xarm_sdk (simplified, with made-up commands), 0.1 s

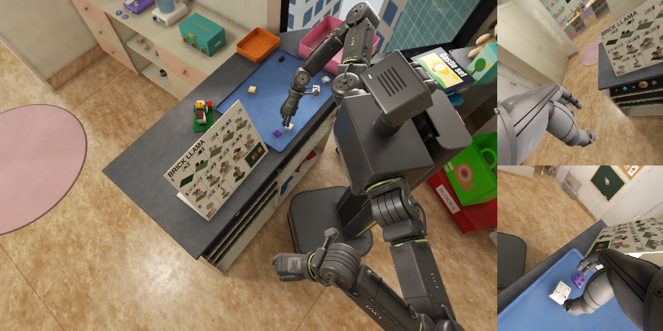R 211 -354 77, 0 0 -100, 66 75 0, 55, tips 12 5 104, 20 72 105, 5 73 105, -8 34 55, -18 33 50. L 381 299 361, 0 0 -100, -97 26 0, 30, tips 13 -10 104, 12 -69 105, 5 -37 63, -8 -34 55, -17 -32 50. Base. Camera 454 389 1157, -2 -45 -89, -99 15 -6
right.set_servo_cartesian([211.1, -354.0, 76.5, 179.8, -0.1, 139.0])
right.set_gripper_position(577)
right.move_thumb(12.3, 5.4, 104.0)
right.move_index(19.9, 72.5, 105.0)
right.move_middle(4.8, 73.0, 105.4)
right.move_ring(-8.0, 34.1, 55.4)
right.move_little(-17.6, 33.1, 49.6)
left.set_servo_cartesian([380.8, 299.3, 360.9, 179.9, -0.3, -104.9])
left.set_gripper_position(317)
left.move_thumb(12.7, -9.9, 104.2)
left.move_index(12.4, -68.6, 105.5)
left.move_middle(5.4, -36.6, 62.7)
left.move_ring(-8.2, -33.6, 55.1)
left.move_little(-17.5, -32.4, 50.1)
base.move(0.0, 0.0, 0.0)

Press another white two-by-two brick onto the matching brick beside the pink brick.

right.set_servo_cartesian([210.8, -353.7, 76.5, 179.8, -0.2, 139.0])
right.set_gripper_position(572)
right.move_thumb(12.4, 5.5, 104.0)
right.move_index(19.9, 72.7, 105.0)
right.move_ring(-8.1, 34.2, 54.5)
right.move_little(-17.4, 33.1, 49.8)
left.set_servo_cartesian([380.6, 299.5, 360.9, 179.9, -0.3, -104.9])
left.set_gripper_position(318)
left.move_thumb(12.1, -9.9, 104.9)
left.move_index(12.4, -68.7, 105.5)
left.move_middle(5.4, -36.6, 62.8)
left.move_ring(-8.2, -33.7, 54.5)
left.move_little(-17.2, -32.5, 50.2)
